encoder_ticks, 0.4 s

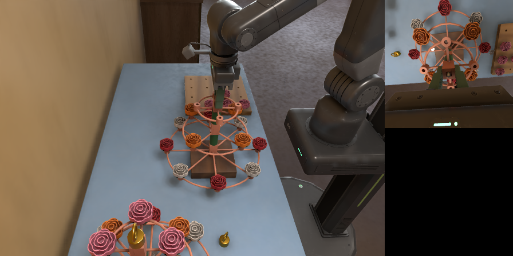R joints -16 21 97 0 62 17, 465 50 263, 0 0 -100, -1 -100 0, 24. Torso joints 467. Base. Camera 571 662 727, -4 -73 -68, -100 4 2
1863,2283,3150,2047,2757,2238,24,467,0,0,2048

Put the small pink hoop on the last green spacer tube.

1862,2285,3152,2047,2753,2239,46,467,0,0,2048
